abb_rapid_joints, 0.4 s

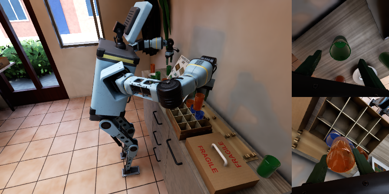R joints 128 61 -99 98 101 -96 -8, 481 -370 214, 0 1 -100, -71 71 1, 55. L joints 112 47 -91 65 -88 92 -29, 591 407 144, 0 -1 -100, -74 -67 0, 82. Torso joints 466. Base. Camera 24 -977 689, 17 81 -56, 97 -23 -3
T_ROB_R: MoveAbsJ [127.7,61.3,-98.6,98.0,100.6,-96.3,-8.3], vmax, fine, tool0;
T_ROB_R: g_MoveTo 54.8;
T_ROB_L: MoveAbsJ [112.2,47.1,-91.1,65.3,-88.2,92.0,-29.4], vmax, fine, tool0;
T_ROB_L: g_MoveTo 82.3;
Set_torso [466.2];
Set_base [0.0,0.0,0.0];

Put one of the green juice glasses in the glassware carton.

T_ROB_R: MoveAbsJ [127.4,66.0,-99.5,90.2,97.6,-97.2,-18.4], vmax, fine, tool0;
T_ROB_R: g_MoveTo 47.0;
T_ROB_L: MoveAbsJ [111.7,46.9,-91.3,64.9,-88.2,91.7,-29.6], vmax, fine, tool0;
Set_torso [467.7];
Set_base [0.0,-0.1,0.0];
